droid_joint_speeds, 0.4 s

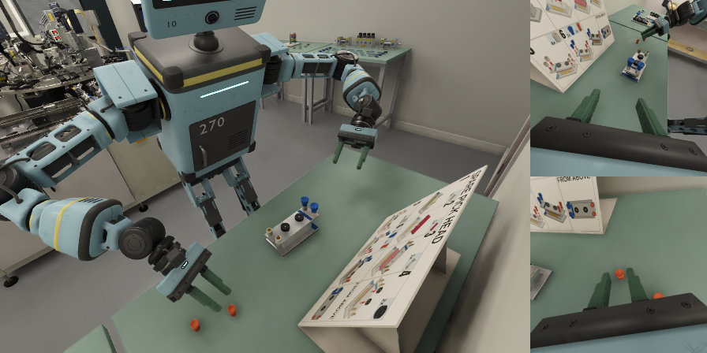R joints 76 75 -80 117 -139 28 39, 519 -318 903, 69 33 -64, 42 -91 0, 29. L joints 89 72 -85 114 -52 33 -61, 465 201 974, 26 -83 -50, -95 -30 0, 64. Torso joints 454. Base. Camera 815 -382 1424, -64 48 -60, 64 76 -9

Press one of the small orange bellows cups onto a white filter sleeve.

[-0.05, -0.18, -0.03, -0.19, -0.12, -0.05, 0.05, 0.74, 0.00, 0.00, 0.00, 0.00, 0.00, 0.00, 0.00, 0.42, 0.001, 0.000, 0.000, 0.000]
